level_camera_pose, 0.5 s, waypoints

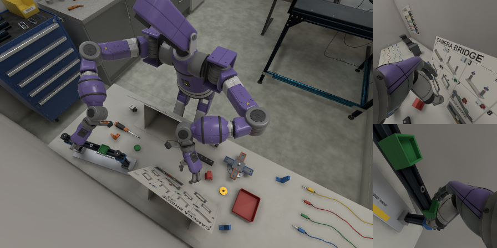R -549 864 421, -62 76 20, -31 -1 -95, 51, tips 15 14 124, 24 79 125, 7 80 125, -10 40 64. L 8 840 237, -24 95 -22, -67 0 74, 54, tips 15 -12 124, 24 -81 125, 6 -81 125, -10 -40 66. Base. Camera 1063, 1 85 52, 100 -1 0
R363716355438576520469499405051t500500500i500500500m500500500r500500500 L502710309476595478433500574054t500500500i500500500m500500500r500500500 B500500500

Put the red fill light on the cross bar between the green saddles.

R365712355438576520468499405057t500497500i500503500m500503500r500500502
